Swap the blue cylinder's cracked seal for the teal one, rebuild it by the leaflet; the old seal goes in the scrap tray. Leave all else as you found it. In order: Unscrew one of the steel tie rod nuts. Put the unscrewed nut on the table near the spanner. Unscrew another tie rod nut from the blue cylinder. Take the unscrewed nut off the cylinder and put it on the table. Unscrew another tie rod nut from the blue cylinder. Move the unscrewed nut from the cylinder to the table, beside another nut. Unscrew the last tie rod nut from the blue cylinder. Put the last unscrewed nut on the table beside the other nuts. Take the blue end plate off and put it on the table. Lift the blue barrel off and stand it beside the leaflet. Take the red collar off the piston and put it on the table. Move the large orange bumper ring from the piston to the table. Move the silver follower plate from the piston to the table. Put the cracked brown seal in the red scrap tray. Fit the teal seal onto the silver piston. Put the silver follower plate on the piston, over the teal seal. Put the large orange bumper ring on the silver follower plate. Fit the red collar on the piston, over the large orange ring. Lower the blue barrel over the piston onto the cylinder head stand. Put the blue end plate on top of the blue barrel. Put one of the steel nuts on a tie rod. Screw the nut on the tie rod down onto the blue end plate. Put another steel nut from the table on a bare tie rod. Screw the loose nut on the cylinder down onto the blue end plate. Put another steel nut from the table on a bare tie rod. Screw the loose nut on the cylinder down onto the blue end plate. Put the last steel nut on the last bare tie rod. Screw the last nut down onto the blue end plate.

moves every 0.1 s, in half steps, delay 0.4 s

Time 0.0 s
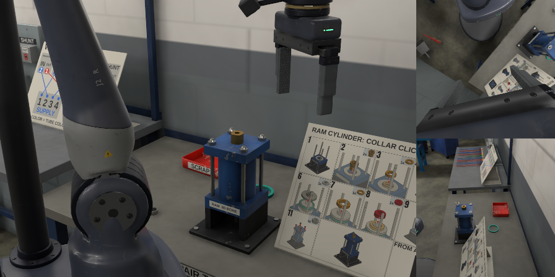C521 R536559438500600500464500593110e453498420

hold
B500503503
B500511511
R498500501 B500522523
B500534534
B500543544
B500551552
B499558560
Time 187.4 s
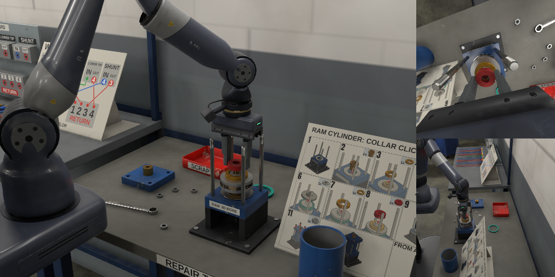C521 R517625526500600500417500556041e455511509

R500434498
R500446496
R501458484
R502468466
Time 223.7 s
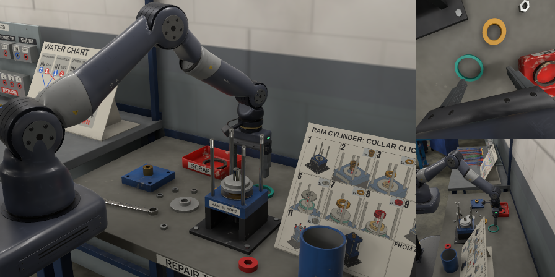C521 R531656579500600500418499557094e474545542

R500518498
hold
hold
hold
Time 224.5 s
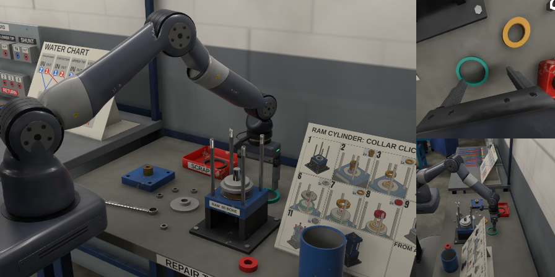C521 R535661572500600500417500556094e479549539

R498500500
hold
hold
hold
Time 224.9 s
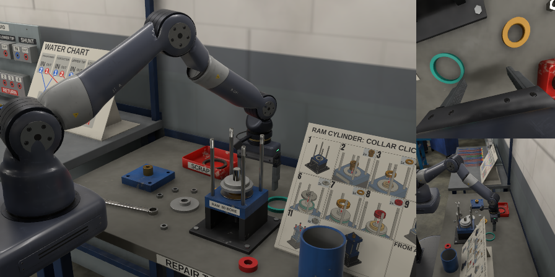C521 R535661572500600500417500556094e478549539

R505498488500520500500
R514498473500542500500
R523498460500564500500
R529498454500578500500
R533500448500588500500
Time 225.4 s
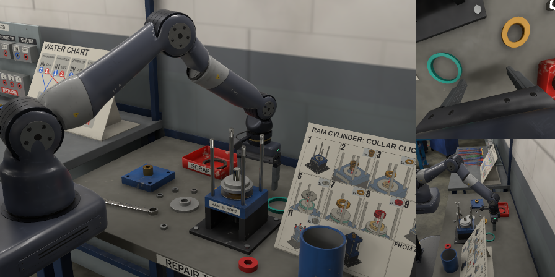C521 R535661573500600500417500556094e478549539

R534500446500592500500
R531498452500582500500
R525498460500568500500
R518498471500550500500
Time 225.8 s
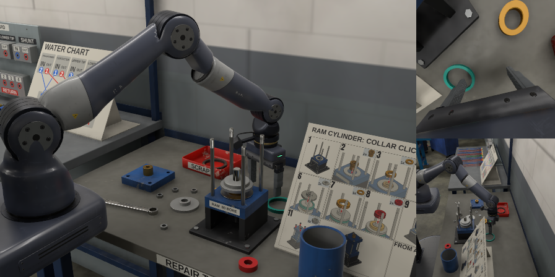C521 R540661565500600500449500586094e481549535

R511498479500534500500
R505498490500518498500
hold
R498498500500500500500
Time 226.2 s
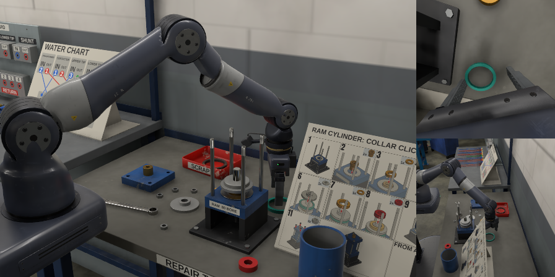C521 R546661555500600500508500600094e485551529

hold
hold
R498500498500516500500
R498502498500534500500
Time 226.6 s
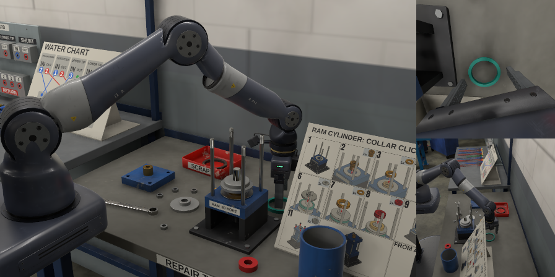C521 R548661552500600500525500597094e485551527

R498502496500552500500
R498502496500562500500
R498504498500568500500
R498506498500572500500
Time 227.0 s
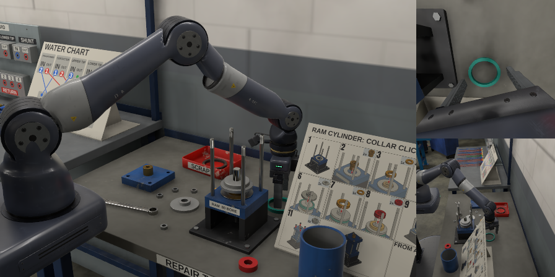C521 R548662552500600500532500595094e486551527

R498508498500564500500
R498512498500550500500
R498516498500528500500
R498518498500510500470
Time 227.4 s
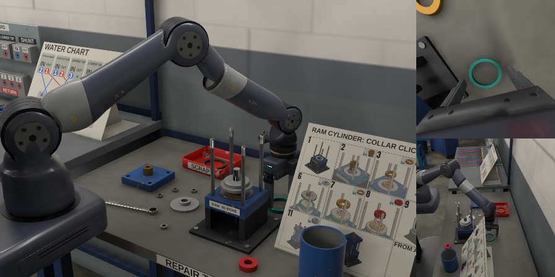C521 R548663552500600500572500569094e486551527

R498510498
hold
hold
hold
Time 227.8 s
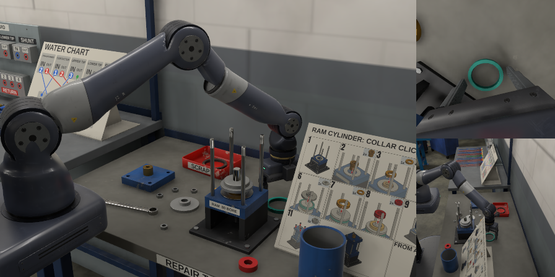C521 R548666552500600500590500544094e487553528

hold
hold
hold
hold
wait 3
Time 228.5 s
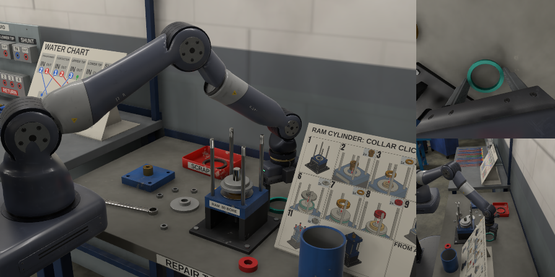C521 R548667552500600500590500544078e487554528

R498478500
R498454500
R500430498
R500414498
R498398498
R498394500500500500500
R498390500
R498390498500496500500
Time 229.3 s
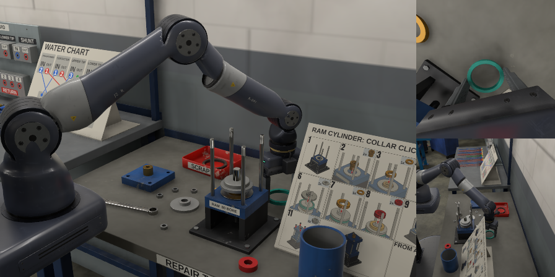C521 R548659552500600500590500544078e485549527

R498390498500476500500
R496394496500452500500
R485402487500426500500
R474408476500406500500
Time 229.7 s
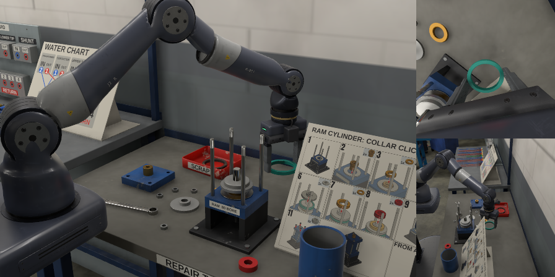C521 R548636552500600500590500544078e478537524

R457424463498400500500
R445442454498398500500
R434462442500396502500
R426478437500394502500
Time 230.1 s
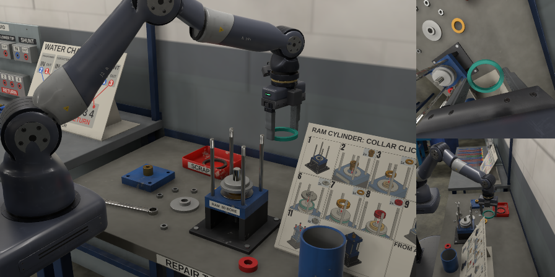C521 R547613551501600500570499572078e471527521

R424494435500396500500
R428506439498402500500
R443512450498420500500
R455514463498434500500
